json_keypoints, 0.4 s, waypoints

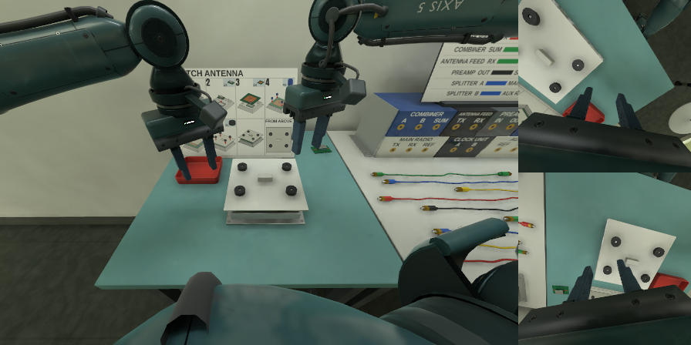R 389 -213 985, -1 0 -100, -19 98 0, 44. L 398 18 966, -1 0 -100, -34 94 0, 44. Base. Head -16 42. Camera 110 -23 1192, 71 -21 -67, -28 -96 0
{"right": {"points": [390.1, -212.9, 1104.9, 395.0, -244.2, 984.8, 382.7, -181.1, 985.0]}, "left": {"points": [399.2, 18.4, 1085.9, 386.8, 47.8, 966.0, 408.4, -11.9, 965.9]}, "base": [0.0, 0.0, 0.000], "head": [-0.283, 0.733]}

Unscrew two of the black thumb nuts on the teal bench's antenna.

{"right": {"points": [411.2, -236.3, 1089.4, 397.0, -265.2, 969.4, 423.6, -206.7, 969.4]}, "left": {"points": [389.4, -8.7, 1069.0, 378.8, 20.7, 948.8, 398.8, -39.6, 949.1]}, "base": [-0.1, 0.0, 0.000], "head": [-0.280, 0.733]}
